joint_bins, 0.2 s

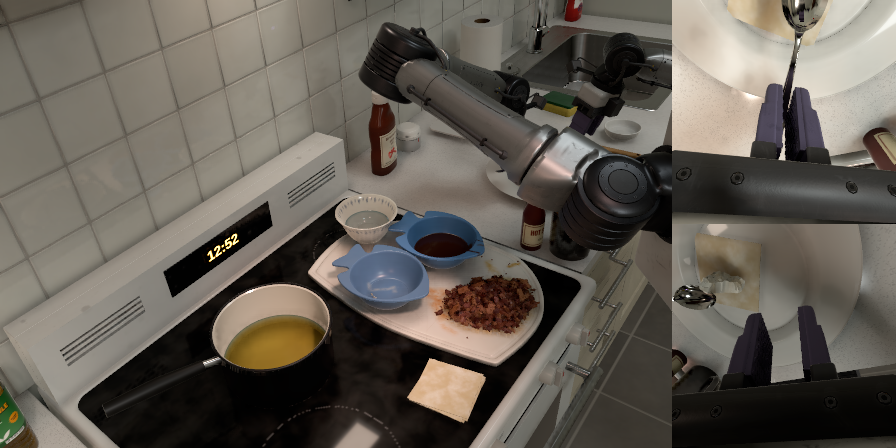R joints 74 16 -69 91 -106 88 40, 557 22 1026, 11 29 -95, 49 -85 -20, 25. L joints -62 139 47 112 -76 50 -10, 497 199 998, 7 -18 -98, -93 -37 0, 7. Torso joints 422. Base. Camera -595 606 1677, 81 -1 -58, -9 -99 -10

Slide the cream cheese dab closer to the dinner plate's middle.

128 128 128 128 128 128 128 67 129 127 128 129 128 128 128 1 128 128 128 128
